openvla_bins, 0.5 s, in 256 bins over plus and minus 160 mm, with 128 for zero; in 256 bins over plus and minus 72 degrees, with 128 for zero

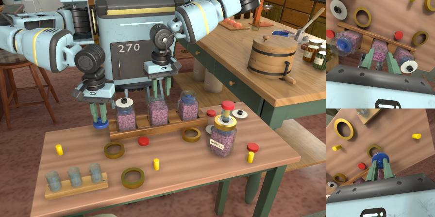R -209 32 828, 0 85 53, -99 -6 9, 16. L -7 -59 923, -1 85 53, -93 19 -32, 38. Base. Camera 627, 0 -84 -54

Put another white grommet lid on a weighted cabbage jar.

193 77 162 128 128 128 17 218 148 141 128 136 133 87 128 128 128
